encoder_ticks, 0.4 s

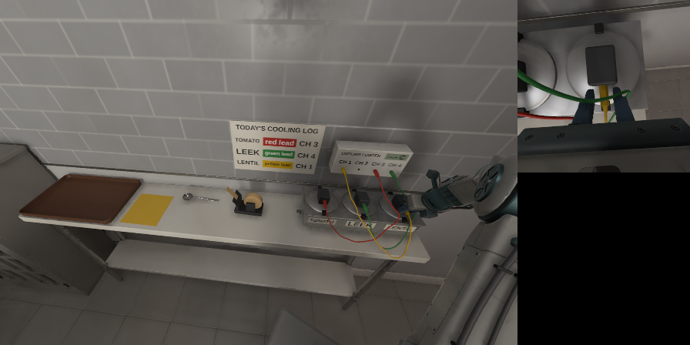R joints 4 35 -8 97 35 32 -61, 672 -50 953, 38 17 -91, 41 -91 0, 27. Torso joints 519. Camera -4 193 1538, 65 39 -66, 51 -86 0
2093,2445,1962,3151,2446,2411,1354,27,519

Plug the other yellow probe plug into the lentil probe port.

2093,2375,1942,3172,2416,2462,1374,27,519
